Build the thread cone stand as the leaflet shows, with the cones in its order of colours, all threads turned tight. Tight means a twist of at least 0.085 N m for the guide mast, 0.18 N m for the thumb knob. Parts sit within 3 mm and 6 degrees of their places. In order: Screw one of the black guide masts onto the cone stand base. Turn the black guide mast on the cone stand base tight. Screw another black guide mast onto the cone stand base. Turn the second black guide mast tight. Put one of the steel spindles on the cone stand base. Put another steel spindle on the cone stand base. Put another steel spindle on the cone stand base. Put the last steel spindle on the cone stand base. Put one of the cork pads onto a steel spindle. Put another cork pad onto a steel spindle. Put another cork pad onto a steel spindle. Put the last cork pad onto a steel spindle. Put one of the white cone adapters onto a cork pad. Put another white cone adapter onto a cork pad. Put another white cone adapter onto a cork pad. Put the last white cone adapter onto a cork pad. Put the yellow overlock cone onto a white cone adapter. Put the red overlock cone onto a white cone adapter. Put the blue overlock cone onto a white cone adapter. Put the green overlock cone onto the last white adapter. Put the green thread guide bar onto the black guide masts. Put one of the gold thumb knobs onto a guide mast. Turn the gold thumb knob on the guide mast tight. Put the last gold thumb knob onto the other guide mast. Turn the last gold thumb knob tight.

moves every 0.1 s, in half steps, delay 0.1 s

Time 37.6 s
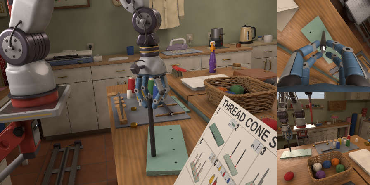C516 R509564450500600500421500561011t519485646i518512647m482507644r482494644e458423464

R507502494500558500500t500525487i500467480m500472482r500529481
R507500488500588500500t500522489i500470482m500477486r500523486
R506500484500610500500t500522489i500470483
R504500483500622500500m500478487
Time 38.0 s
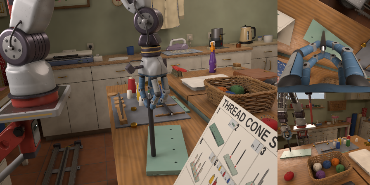C516 R511564448500600500473500596009t518486646i518511646m482506643r482496643e459424463

R501500481500624500500
R495500481500626500500
R491500482500626500500r500522487
R485500483502626500500
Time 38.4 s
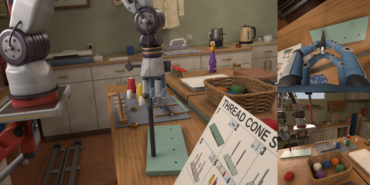C516 R511564444500600500547500588009t518486646i518511646m482506643r482496643e459424461

R482500486502624500500
R479500491500626500500
R478500495500626500500
R477500500500626500500t500520490i500470483m500479488r500521488
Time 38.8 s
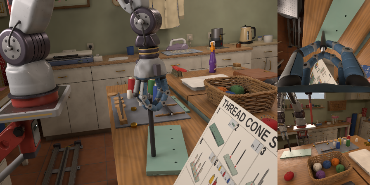C516 R507565442501600500599499510009t518487646i518512646m482506643r482496643e457423460

R478500503502624500500
R479500507502624500500
R480500511502624500500
R484500517500626502500t501520491i500471484m500480489
